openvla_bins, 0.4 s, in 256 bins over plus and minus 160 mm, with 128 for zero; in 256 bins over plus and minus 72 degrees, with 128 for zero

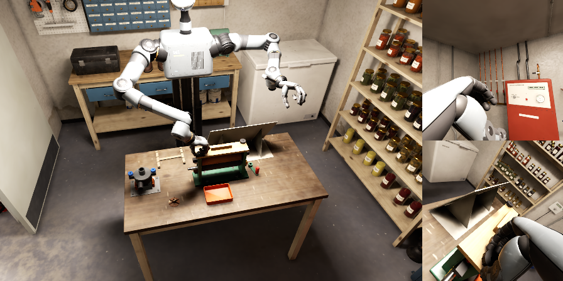R -62 64 1494, -1 75 66, 92 -25 31, 28, tips 17 20 124, 25 63 125, 6 66 124, -13 40 66. L 391 -176 1316, 4 97 -22, -73 18 66, 45, tips 17 -16 123, 26 -77 125, 6 -77 125, -13 -40 67. Base. Camera 1288, 1 -75 -66

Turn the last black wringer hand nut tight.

128 128 128 128 138 136 19 132 164 114 126 113 122 128 111 120 128 127 126 127 129 128 128 128 128 119 128 128 128 128 128 128 128 128 128 128 128 128 128 128 128
